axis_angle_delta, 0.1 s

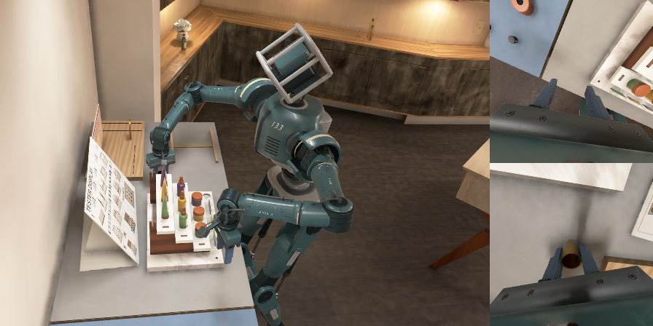R 449 -263 7, 0 0 -100, 99 10 0, 31. L 419 342 149, 0 0 -100, 0 -100 0, 54. Base. Camera 860 1216 1188, -39 -72 -58, -91 41 10

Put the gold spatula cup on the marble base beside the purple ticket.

right position: 0.0 0.0 1.4; rotation: 0.40 -0.90 -0.19 0.1; gripper: 0.0
left position: 0.0 0.0 0.0
base: 0.0 0.0 0.0
